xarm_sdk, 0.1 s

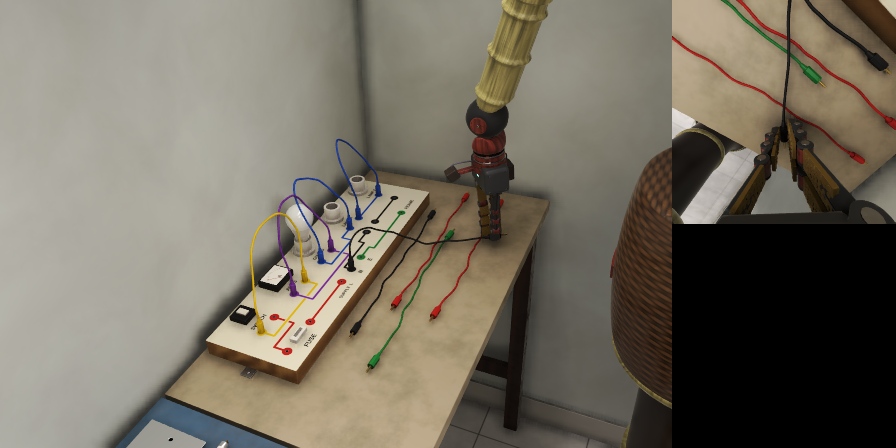R 468 -188 35, -6 -6 -100, 60 -80 1, 12. Base. Camera 145 1004 878, 43 -71 -55, -88 -46 -9
arm.set_servo_cartesian([468.3, -188.3, 35.4, 179.3, 5.1, 37.1])
arm.set_gripper_position(75)
base.move(0.0, 0.0, 0.0)

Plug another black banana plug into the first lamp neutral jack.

arm.set_servo_cartesian([485.6, -179.3, 71.3, 179.6, -1.0, 37.6])
arm.set_gripper_position(1)
base.move(0.2, 0.0, 0.0)
